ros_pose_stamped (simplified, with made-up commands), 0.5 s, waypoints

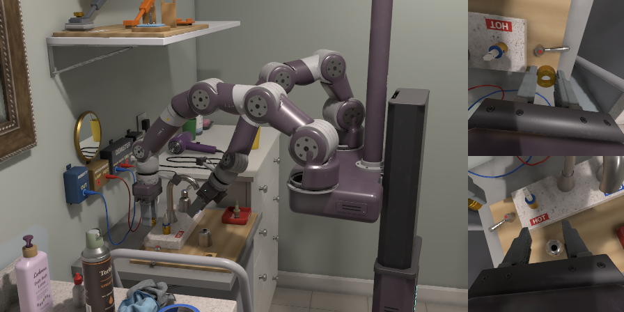R 474 28 135, 62 -4 -78, -5 -100 1, 53. L 568 154 134, 0 0 -100, -10 100 0, 31. Base. Camera -241 1446 782, 36 -89 -29, -93 -38 -1
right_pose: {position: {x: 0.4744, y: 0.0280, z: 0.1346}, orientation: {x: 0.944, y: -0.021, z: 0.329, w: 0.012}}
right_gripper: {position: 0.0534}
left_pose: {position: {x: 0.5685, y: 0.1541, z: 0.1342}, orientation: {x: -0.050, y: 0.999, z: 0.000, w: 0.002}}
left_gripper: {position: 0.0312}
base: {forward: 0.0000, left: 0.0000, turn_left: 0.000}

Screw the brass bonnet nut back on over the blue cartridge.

right_pose: {position: {x: 0.4015, y: -0.0037, z: 0.1308}, orientation: {x: 0.951, y: -0.024, z: 0.308, w: 0.010}}
right_gripper: {position: 0.0624}
left_pose: {position: {x: 0.5722, y: 0.0702, z: 0.1368}, orientation: {x: -0.173, y: 0.985, z: -0.001, w: 0.005}}
left_gripper: {position: 0.0003}
base: {forward: 0.0001, left: 0.0000, turn_left: 0.000}
